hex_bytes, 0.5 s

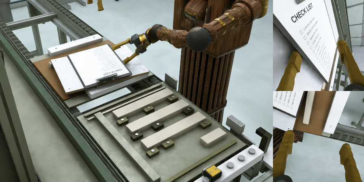R -212 613 1576, 0 100 0, -57 0 82, 100. L -79 759 1320, -86 50 -14, -49 -87 -8, 80. Camera 1784, 0 59 80, 100 0 0

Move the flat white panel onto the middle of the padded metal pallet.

80080080080080080000E8037B277D800800800328
